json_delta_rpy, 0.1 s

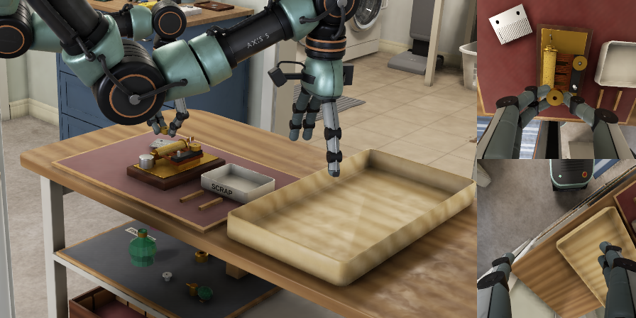R 563 -183 257, 0 1 -100, 0 100 1, 126, tips 0 -75 146, 12 74 147, -12 74 147. L 425 331 116, -1 0 -100, 57 -82 -1, 16, tips 0 17 145, 12 -17 146, -12 -16 146. Base. Camera 124 -1253 693, 26 89 -37, 96 -27 4

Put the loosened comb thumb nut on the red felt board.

{"left": {"position": {"x": -6.0, "y": 8.6, "z": 0.0}, "rotation": {"roll": -0.1, "pitch": -0.2, "yaw": -11.8}, "grip": 0.01}}
